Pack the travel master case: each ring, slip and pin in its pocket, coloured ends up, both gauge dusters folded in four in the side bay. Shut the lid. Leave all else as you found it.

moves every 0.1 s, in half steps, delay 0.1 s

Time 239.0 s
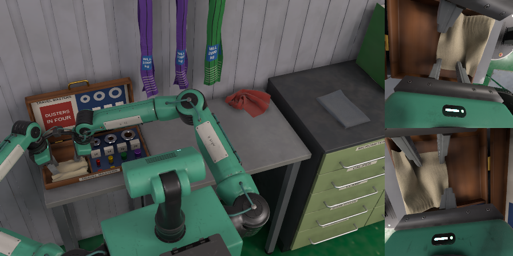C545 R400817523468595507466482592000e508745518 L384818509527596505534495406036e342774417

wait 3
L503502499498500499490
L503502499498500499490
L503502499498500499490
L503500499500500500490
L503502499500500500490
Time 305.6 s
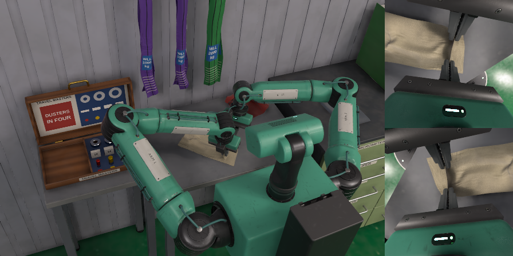C545 R548816548487595471409500541002e648762560 L541816533512596527591500459002e452736487

hold
hold
hold
hold
R499510497 L499510497
R499522497 L499522497
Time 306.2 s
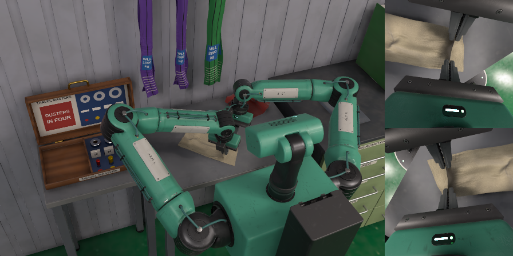C545 R548815548487595470409500541002e648761560 L541815533512596527591500459002e452735486

R499526497 L501526498
R501522498 L501522498
R501512498 L502512496
R501504498500500500510 L502504496500500500509
R503500495 L504500495
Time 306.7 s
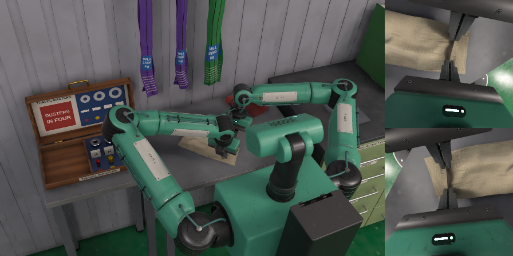C545 R548820548487595470409500541002e648764561 L541820533512596527591500459002e452739488

R507498494500500500513 L507498494500500500517
R509498495 L507498494
R510498493500500500509 L509498495500500500509e507496503
R508498493 L510498493e507496503
R509498495500500500509 L508498493500500500509e507496503
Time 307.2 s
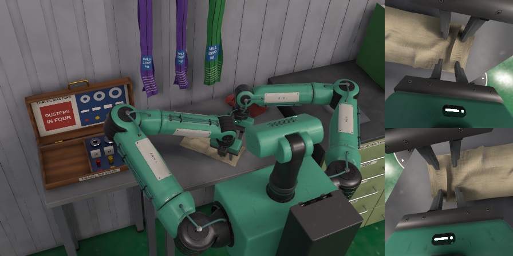C545 R550820547487595470409500541030e650764560 L543820532512596526591500459030e454738489

R509498495 L507500494e506500505
R508498493 L507500494
hold
R501496498 L502496496
R500486500 L501484498
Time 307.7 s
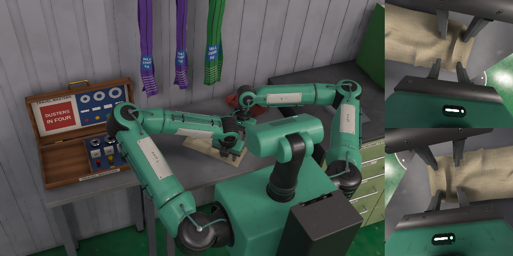C545 R552820546487595470409500541039e652764560 L545820531512596526591500459039e455737490

R498470499500500500505 L501470498500500500505
R494456499e494474499 L496456500
R488450501502500501508e487472500 L488450503500500500506
R474454508 L473454510
R459464516 L457464517
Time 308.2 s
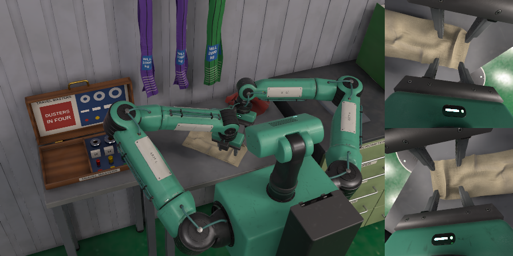C545 R550811547486595471409500541050e651759559 L543811532511596526591500459050e454733487

R442480526 L442480526
R431494530 L432494528
R435504527 L435504527
R445508523 L445510523500500500503
R462510515 L462510515e480514486
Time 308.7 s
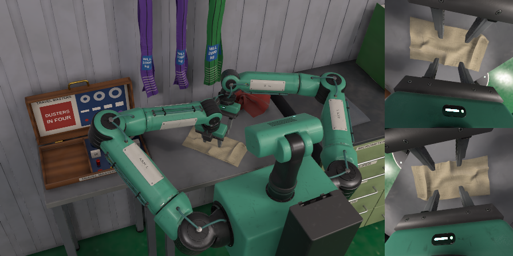C545 R535808554487595470409500541050e636758562 L527808539512596526591500459051e444736479

R476510509 L475508511e489506490
R489504504 L489502504
L498500499
hold
hold
R505502498500500500503 L505502498
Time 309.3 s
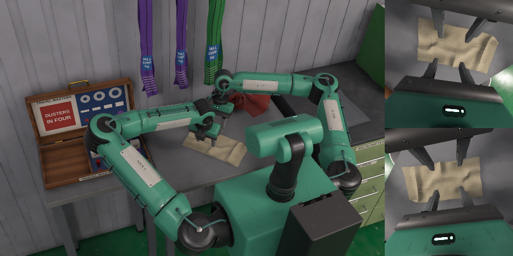C545 R530810556486595470409500541050e630759563 L523810541512596526591500459053e441737477

R511506496500502500506 L512506497501500498504
R522514495e518502499 L522514495
R531520495500502500500 L529520494502502501500
R529528496 L525528494
R518534495500502500500 L518532495500502500500
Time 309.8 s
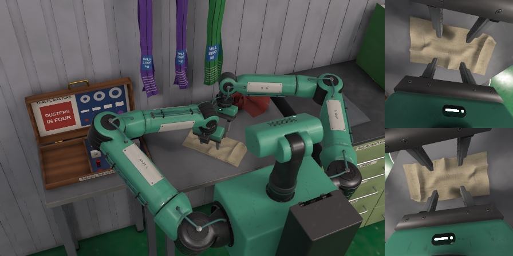C545 R535813556486595470409500542056e634760562 L528813540512596527591500458057e443738480

R507526499 L506526496
R501516498 L501516498
R499506497
L501502498
hold
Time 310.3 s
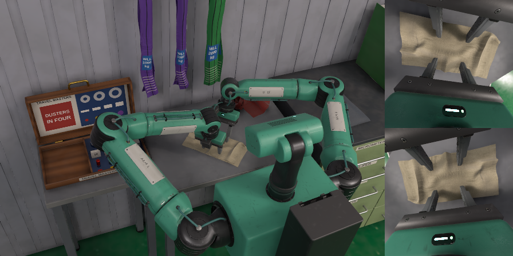C545 R536819556486595471410500543056e636763563 L529819540512596526591500457057e444741482

hold
R501500498
R500506496 L501504498
R500514496 L501512498
R500518496 L500516500
R500516496 L502514501
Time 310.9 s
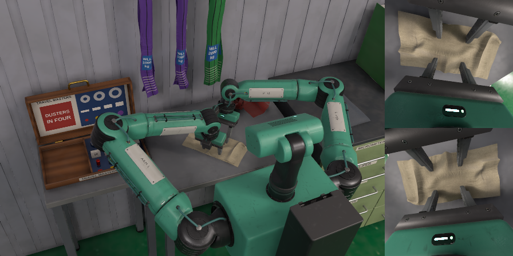C545 R536820555486595471410500543056e636764563 L529820540512596526590500457057e445742483

R500516496 L500514500
R499514497 L500512500
R501512498 L498510499
R501510498 L499508497
hold
R501508498500500500490 L499508497500500500490
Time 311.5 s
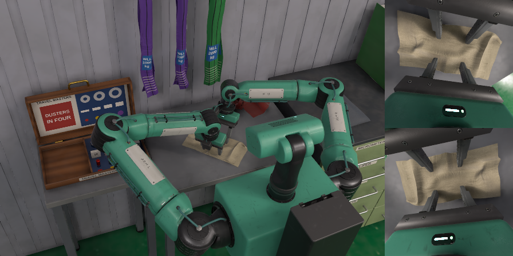C545 R536820555486595471410499543056e636764563 L529821540512596527590500457057e444743483

R500508500501500498490 L499508497500500500490
R500508500499500497490 L499508497498500499490
R501508498498500499490 L499506497498500499490
R502508496500500500490 L499506497500500500490
R502508496500500500490 L501508498500500500490
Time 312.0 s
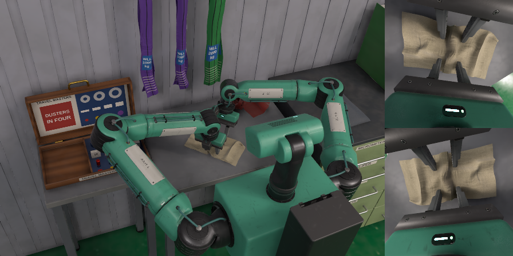C545 R536820555486595471410500543034e636764563 L529821540513595527590500457036e444743483

R502508496500500500490 L501508498497500501490
R501508498499500497490 L501506498497500501490
R501510498499500497490 L501506498500500500490
R501510498500500500491 L499508497500500500491
R503508497500500500492 L499508497498500499491
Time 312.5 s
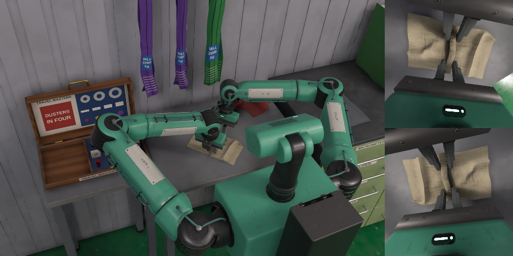C545 R536820555486595471410500543013e636764563 L529821540512595527590500457013e444743483

R503508497500500500494 L501508498498500499493
R501510498500500500494 L501506498500500500494
R501510498499500497494 L501508498500500500494
R501508498499500497495 L501508498498500499494
L499506497498500499494
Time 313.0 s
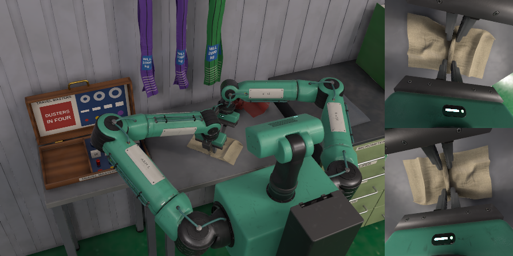C545 R536820555486595471410500543010e636764563 L529821540513595527590500457011e444743483

hold
R501510498 L501508498
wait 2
R501506498 L499504497
R501504498 L499502497
R501502498 L501500498
R501498498 L501498498
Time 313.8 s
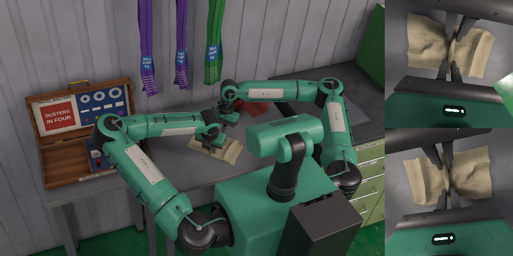C545 R536820555486595471410500543010e636764563 L529820540513596527590500457011e444743483

R501494498 L499492497
R501486498 L499484497
R501472498 L501470498
R501460498 L501460498
R499450497 L501450498
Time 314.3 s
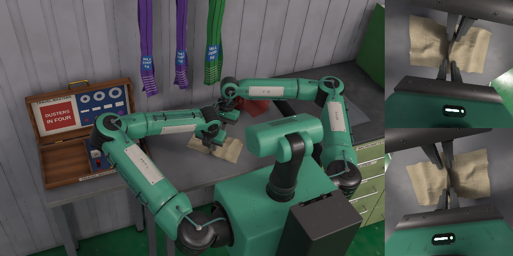C545 R536816555486595471410500543007e636763563 L529816540513596526590500457011e444741482

R499444497 L499444497
R501442498 L498442499e505474489
R501440498 L500442500e505472489
R501442498 L503440499
R499442497 L501444498
